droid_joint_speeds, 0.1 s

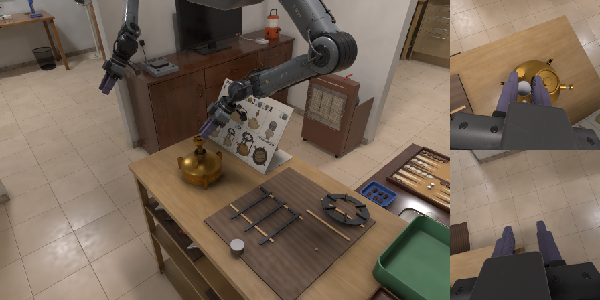R joints 18 68 -70 121 7 -55 81, 412 -302 312, 64 -6 -76, -9 -100 0, 36. L joints 7 59 -92 121 35 -33 32, 228 156 241, 54 -35 -77, -55 -83 0, 23. Torso joints 786. Base. Camera 759 955 854, -50 -64 -59, -78 63 -2

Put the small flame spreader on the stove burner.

[0.00, -0.01, -0.01, 0.00, 0.01, 0.00, -0.01, 0.62, 0.05, -0.37, -0.05, -0.21, -0.13, -0.07, -0.17, 1.00, 0.000, 0.000, 0.000, 0.00]
